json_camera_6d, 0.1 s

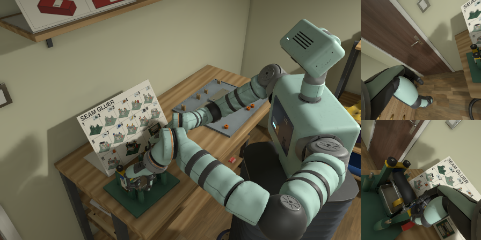R -96 139 1189, 0 79 61, -94 -21 27, 22, tips 12 21 105, 20 55 105, 5 56 105. L -116 191 811, 0 79 61, 100 -3 3, 21, tips 13 -16 104, 13 -62 105, 5 -37 62. Base. Camera 992, 0 -79 -61
{"right": {"position": [-0.096, 0.139, 1.189], "rotation": [-0.344, 0.574, -0.743, -0.939, -0.208, 0.274], "gripper": 0.022, "thumb": [0.012, 0.021, 0.105], "index": [0.020, 0.055, 0.105], "middle": [0.005, 0.056, 0.105]}, "left": {"position": [-0.116, 0.191, 0.811], "rotation": [-0.043, -0.609, 0.792, 0.999, -0.026, 0.034], "gripper": 0.021, "thumb": [0.013, -0.016, 0.104], "index": [0.013, -0.062, 0.105], "middle": [0.005, -0.037, 0.062]}, "base": [0.000, 0.000, 0.000]}

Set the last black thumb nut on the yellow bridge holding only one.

{"right": {"position": [-0.097, 0.138, 1.190], "rotation": [0.053, 0.606, -0.793, -0.999, 0.036, -0.040], "gripper": 0.026, "thumb": [0.012, 0.018, 0.105], "index": [0.020, 0.058, 0.105], "middle": [0.005, 0.059, 0.105]}, "left": {"position": [-0.116, 0.191, 0.811], "rotation": [-0.043, -0.609, 0.792, 0.999, -0.026, 0.034], "gripper": 0.021, "thumb": [0.013, -0.016, 0.104], "index": [0.013, -0.062, 0.105], "middle": [0.005, -0.037, 0.062]}, "base": [0.000, 0.000, 0.000]}
